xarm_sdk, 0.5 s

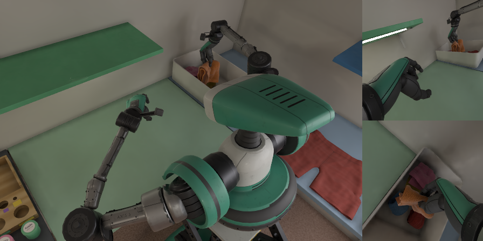R 622 -452 179, -45 0 -89, 89 1 -45, 5, tips 14 39 123, 22 59 125, 4 60 125, -13 55 122, -28 56 109. L 472 55 246, 15 -52 -84, -81 42 -40, 38, tips 15 -10 124, 15 -83 125, 6 -43 75, -10 -40 66, -21 -39 60. Base. Camera -160 515 1015, 48 -50 -72, -65 -76 9
right.set_servo_cartesian([622.1, -452.5, 178.5, -153.1, -0.3, 90.2])
right.set_gripper_position(47)
right.move_thumb(13.8, 39.1, 123.3)
right.move_index(21.7, 58.9, 125.2)
right.move_middle(4.1, 59.9, 125.1)
right.move_ring(-13.0, 54.8, 122.1)
right.move_little(-27.9, 56.0, 109.3)
left.set_servo_cartesian([472.0, 55.0, 246.5, -154.4, -21.2, -127.3])
left.set_gripper_position(336)
left.move_thumb(14.9, -10.5, 124.4)
left.move_index(15.1, -83.4, 125.3)
left.move_middle(6.4, -43.4, 74.7)
left.move_ring(-9.8, -39.9, 66.2)
left.move_little(-21.4, -38.7, 59.8)
base.move(0.0, 0.0, 0.0)

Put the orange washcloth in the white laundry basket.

right.set_servo_cartesian([644.6, -452.1, 164.9, -158.1, -0.4, 90.3])
right.set_gripper_position(0)
right.move_thumb(17.1, 56.7, 115.9)
right.move_index(20.6, 48.1, 121.3)
right.move_middle(4.3, 53.8, 122.8)
right.move_ring(-12.8, 55.2, 121.6)
right.move_little(-27.9, 55.9, 109.3)
left.set_servo_cartesian([471.9, 55.0, 246.5, -154.4, -21.2, -127.3])
left.set_gripper_position(338)
left.move_thumb(14.8, -10.2, 124.3)
left.move_index(15.1, -83.6, 125.3)
left.move_middle(6.3, -43.2, 74.4)
left.move_ring(-9.8, -40.7, 65.7)
left.move_little(-20.9, -38.8, 59.1)
base.move(-0.2, 0.0, 0.0)
